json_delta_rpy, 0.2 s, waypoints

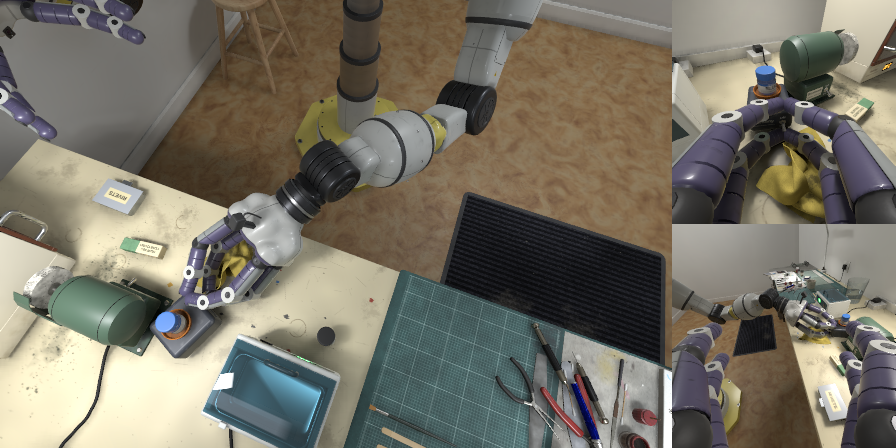R 715 -324 275, 18 93 -33, 97 -22 -8, 202, tips 29 -117 235, 29 116 235, -29 116 235, -29 -116 235. L 981 -65 45, 75 -54 -37, -59 -81 0, 0, tips 29 10 236, 29 -10 236, -29 -8 233, -29 9 233. Camera 1024 222 682, -36 -12 -92, -29 96 -1

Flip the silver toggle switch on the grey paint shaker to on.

{"right": {"position": {"x": -0.1, "y": 0.0, "z": 0.1}}, "left": {"position": {"x": -0.9, "y": 0.6, "z": 5.0}, "rotation": {"roll": 0.0, "pitch": -0.1, "yaw": 0.0}, "thumb": {"thumb_x": 0.0, "thumb_y": -9.5, "thumb_z": -4.1}, "index": {"index_x": 0.0, "index_y": 13.9, "index_z": -5.9}, "middle": {"middle_x": 0.0, "middle_y": 6.3, "middle_z": -3.0}, "ring": {"ring_x": 0.0, "ring_y": -7.2, "ring_z": -3.0}}}
